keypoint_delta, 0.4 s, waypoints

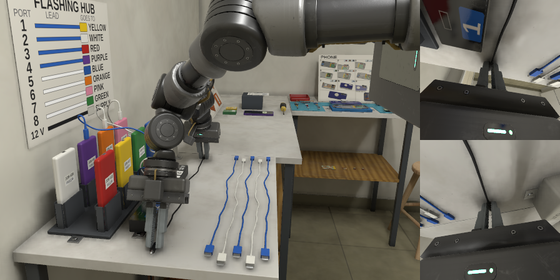R -21 379 1148, 7 90 42, -99 0 16, 8. L -105 378 625, -7 91 -42, 99 0 -16, 8. Base. Camera 394, 0 28 96, 100 0 0

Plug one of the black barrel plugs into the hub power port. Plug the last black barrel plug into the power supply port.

R499496500494499501510500498 L500495499492501504508501501 B500500500
